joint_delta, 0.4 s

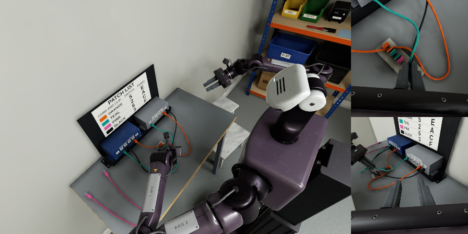R joints 107 103 -107 119 -31 32 -110, 480 -280 234, 53 75 -39, 82 -58 0, 30. L joints 69 60 -84 123 -44 -19 -91, 471 77 68, 41 -49 -77, -77 -64 0, 4. Torso joints 728. Base. Camera 83 458 965, 43 -49 -76, -79 -61 -6

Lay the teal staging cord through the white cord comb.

R500500499500501500499500 L554468490392442679347496 B500500500
